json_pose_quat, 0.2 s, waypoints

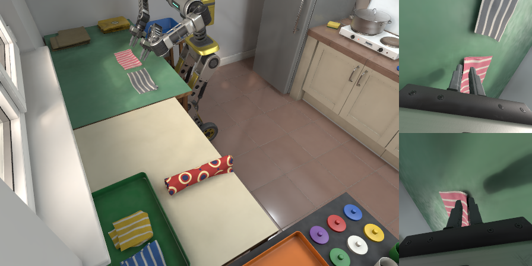R 363 -253 39, 59 2 -81, -81 -2 -59, 15. L 360 -34 40, 59 2 -81, 81 2 59, 16. Base. Camera 765 1511 919, -33 -61 -72, -88 48 0
{"right": {"position": [0.363, -0.253, 0.039], "rotation": [0.222, -0.682, 0.664, -0.214], "gripper": 0.015}, "left": {"position": [0.360, -0.034, 0.040], "rotation": [0.215, 0.663, 0.682, 0.220], "gripper": 0.016}, "base": [0.000, 0.000, 0.000]}

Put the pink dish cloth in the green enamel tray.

{"right": {"position": [0.363, -0.250, 0.052], "rotation": [0.212, -0.657, 0.698, -0.192], "gripper": 0.017}, "left": {"position": [0.360, -0.030, 0.053], "rotation": [0.204, 0.636, 0.718, 0.198], "gripper": 0.018}}
